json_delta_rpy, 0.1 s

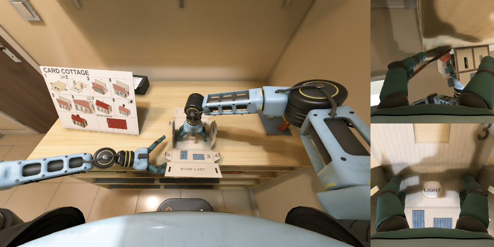R 436 -34 13, 0 0 -100, -2 -100 0, 112, tips 18 -66 131, 19 67 131, -19 67 131, -19 -66 131. L 312 85 37, 19 -84 -51, 98 13 14, 94, tips 19 92 115, 19 -19 131, -19 -48 132, -19 92 115. Base. Head 0 54. Camera 123 1 554, 59 0 -81, 0 -100 0

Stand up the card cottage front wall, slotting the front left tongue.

{"right": {"grip": 0.91}, "left": {"position": {"x": 11.9, "y": -0.9, "z": 1.2}, "rotation": {"roll": -1.0, "pitch": 2.2, "yaw": 2.8}, "middle": {"middle_x": 0.0, "middle_y": 0.6, "middle_z": -1.1}}}
